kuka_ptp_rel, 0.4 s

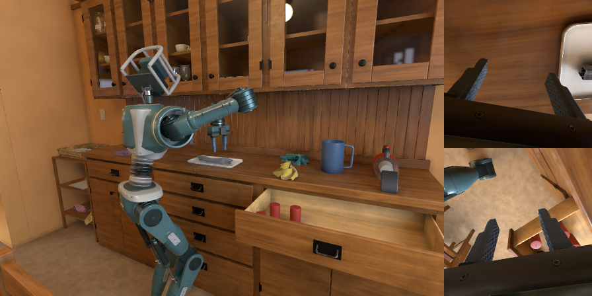R joints 119 47 -106 131 -72 82 -11, 325 -153 349, 1 0 -100, 100 2 1, 56. L joints 96 73 -94 98 92 -91 -149, 440 408 299, 0 0 -100, 10 -100 0, 80. Torso joints 438. Base. Camera -384 -1163 599, 57 80 -20, 81 -59 -3

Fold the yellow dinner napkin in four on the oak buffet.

R: PTP_REL {A1 0.01, A2 -0.10, A3 0.02, A4 -0.02, A5 0.02, A6 0.00, A7 0.08}
L: PTP_REL {A1 -0.02, A2 0.05, A3 -0.01, A4 -0.03, A5 0.01, A6 0.04, A7 -0.08}
SET_base({forward 5.4, left -22.7, turn_left -2.32})
